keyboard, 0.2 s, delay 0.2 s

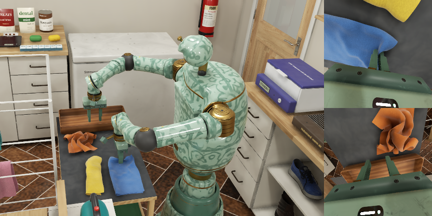R -255 1017 1602, 0 100 0, -96 0 -29, 43. L -104 1116 1409, 2 100 -6, -28 6 96, 5. Base. Camera 1132, 4 50 87, 100 -8 0

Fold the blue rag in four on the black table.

L> a1 x3
